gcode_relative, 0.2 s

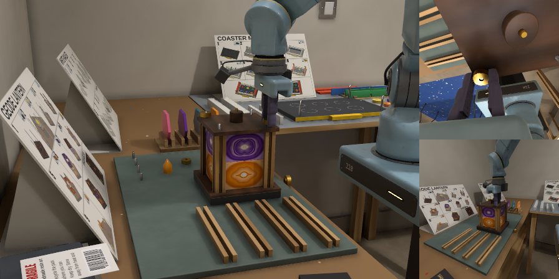R 456 62 182, 0 0 -100, -5 -100 0, 22. Base. Camera 806 905 406, -25 -92 -29, -97 26 0

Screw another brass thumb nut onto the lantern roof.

G91 G1 X-3.1 Y0.6 Z0.9 A0.0 B0.0 C-14.9 S0.3
